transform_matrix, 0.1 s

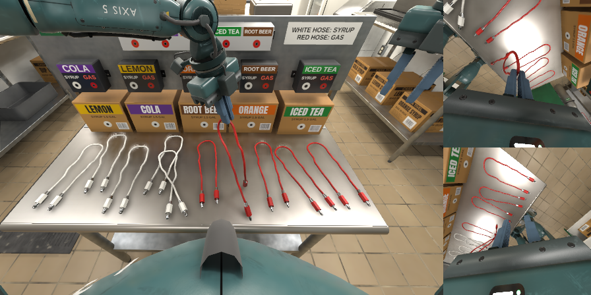R 419 -332 352, -1 -1 -100, -71 -71 1, 30. L 473 -14 255, 3 -27 -96, 75 -63 21, 5. Base. Head 0 46. Camera 110 0 520, 70 0 -72, 0 -100 0
right matrix: 0.705 -0.709 -0.007 0.419 -0.709 -0.705 -0.007 -0.332 0.000 0.009 -1.000 0.352; gripper: 0.030
left matrix: 0.661 0.749 0.034 0.473 0.727 -0.629 -0.275 -0.014 -0.185 0.206 -0.961 0.255; gripper: 0.005
base: 0.000 0.000 0.000
head: -0.001 0.799

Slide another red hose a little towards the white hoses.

right matrix: 0.705 -0.709 -0.007 0.419 -0.709 -0.705 -0.006 -0.332 -0.001 0.010 -1.000 0.352
left matrix: 0.699 0.713 0.055 0.507 0.694 -0.657 -0.294 -0.014 -0.173 0.243 -0.954 0.230; gripper: 0.006
head: -0.003 0.798
